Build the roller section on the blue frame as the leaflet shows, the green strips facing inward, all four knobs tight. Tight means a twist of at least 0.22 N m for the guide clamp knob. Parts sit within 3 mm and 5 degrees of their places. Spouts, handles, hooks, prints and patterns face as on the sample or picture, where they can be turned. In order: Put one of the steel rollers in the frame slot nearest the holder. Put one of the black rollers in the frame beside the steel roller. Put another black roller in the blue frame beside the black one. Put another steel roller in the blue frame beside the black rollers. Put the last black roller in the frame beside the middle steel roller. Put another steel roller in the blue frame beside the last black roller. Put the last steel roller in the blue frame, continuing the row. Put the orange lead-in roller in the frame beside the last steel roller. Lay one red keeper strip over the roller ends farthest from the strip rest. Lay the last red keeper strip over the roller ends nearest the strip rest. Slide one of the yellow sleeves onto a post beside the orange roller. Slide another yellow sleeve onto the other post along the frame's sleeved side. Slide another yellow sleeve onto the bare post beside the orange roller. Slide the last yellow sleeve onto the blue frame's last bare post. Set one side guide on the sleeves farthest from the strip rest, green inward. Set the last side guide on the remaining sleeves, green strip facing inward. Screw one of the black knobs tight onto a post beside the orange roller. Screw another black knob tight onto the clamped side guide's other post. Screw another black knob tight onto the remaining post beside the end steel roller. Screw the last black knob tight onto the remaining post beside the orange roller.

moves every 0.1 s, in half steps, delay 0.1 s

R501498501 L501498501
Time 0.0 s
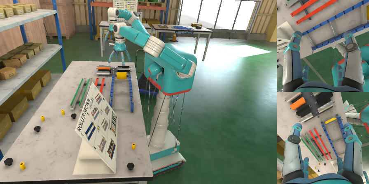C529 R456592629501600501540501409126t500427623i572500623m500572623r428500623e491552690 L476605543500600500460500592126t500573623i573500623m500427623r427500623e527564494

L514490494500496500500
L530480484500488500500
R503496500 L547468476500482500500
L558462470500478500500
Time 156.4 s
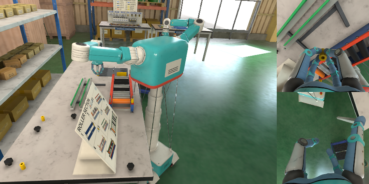C529 R573612698500600501477500597032t500477623i592500612m500523623r406500611e643558681 L433639563500600500482500598012t500513623i513500624m500487623r487500624e427577492

L581496577501508499500i482502490r518502490e454544615
L582498576501506499500i482502490r518502490e464542627
L582500576500506500500i482502490r518502490e474538634
L582498576500508500500i482502490r518502490e488530640
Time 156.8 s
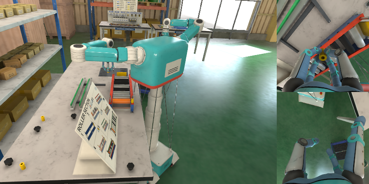C529 R573612698500600501477500597032t500477623i592500612m500523623r406500611e643559681 L452639582500600500488500599012t500513623i513500624m500487623r487500624e417586516

L582498576500508500500i482502490r518502490e502524640
L584498575501508499500i482502490r518502490e518516639
L585498576501508499500i482502490r518502490
L584498575500506500500i482502490r518502490
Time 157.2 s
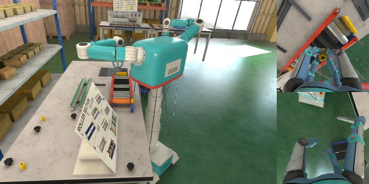C529 R573612698500600501477500597032t500477623i592500612m500523623r406500611e643559681 L470639599500600500494500600012t500513623i513500624m500487623r487500624e416591546

L581496575500506500500i482502490r518502490
L581498575501508499500i482502490r518502490
L578498572501508499500i482502490r518502490
L565500559500506500500i482502490r518502490
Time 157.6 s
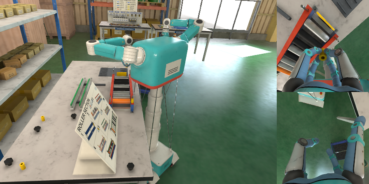C529 R573612698500600501477499597032t500477623i592500612m500523623r406500611e643559681 L487639615500600500499500600012t500513623i513500624m500487623r487500624e426592572

L550504544500504500500i482502490r518502490
L528512525i482502490r518502490
L513520510i482502490r518502490
L504514501i482502490r518502490
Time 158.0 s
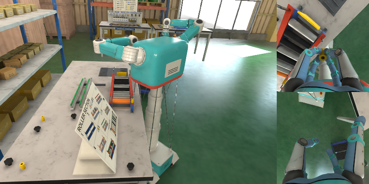C529 R573612698500600500477500597032t500477623i592500612m500523623r406500611e643559681 L496641624500600500502500600012t500513623i513500624m500487623r487500624e435593585

L501504499i482502490r518502490
Li482503490r518503490
Li482503490r518503490
Li482503490r518503490
Li482503490r518503490
Li482503490r518503490
L501498499i482503490r518503490
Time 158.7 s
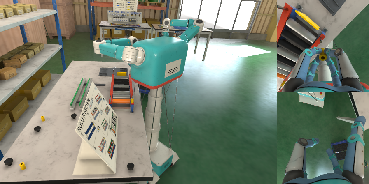C529 R573612698500600500477500597032t500477623i592500612m500523623r406500611e643559681 L496643624500600500502500600012t500513623i513500624m500487623r487500624e436594585

Li482503490r518503490
Li482503490r518503490
Li482503490r518503490
Li482503490r518503490
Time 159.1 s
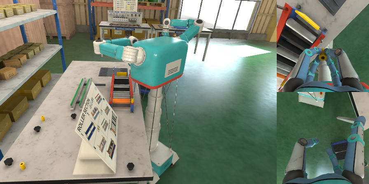C529 R573612698500600500477500597032t500477623i592500612m500523623r406500611e643559681 L496643624500600500502500600012t500513623i513500624m500487623r487500624e436594585

L492502503i482503490r518503490
L477512511i482503490r518503490
L475520514i482503490r518503490
L482522510i482503490r518503490
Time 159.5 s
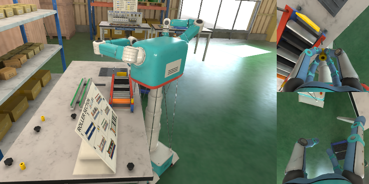C529 R573612698500600500477500597032t500477623i592500612m500523623r406500611e643559681 L494644625500600500502500600012t500513623i513500624m500487623r487500624e435595584

L493518504i482503490r518503490
L500512500i482503490r518503490
L504506496i482503490r518503490
L504504496i482503490r518503490
